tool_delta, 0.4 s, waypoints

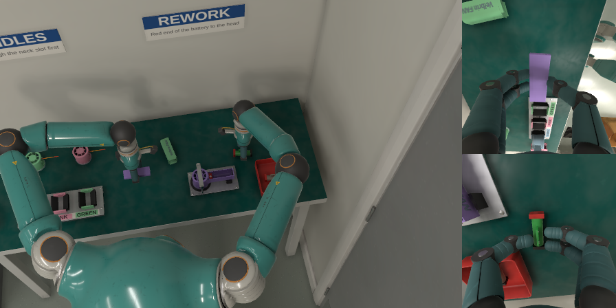R 36 1602 928, 0 100 -1, -1 1 100, 15, tips 0 -17 129, 12 15 131, -12 16 131. L -307 1505 791, 0 100 0, 17 0 -99, 22, tips 0 19 144, 12 -20 145, -12 -20 146. Base. Camera 2429, 0 87 49, 100 0 0

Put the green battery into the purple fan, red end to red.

R500500501500500500491t500505500i500495500m500495500 L500500500500500500485t500465481i500532484m500532484
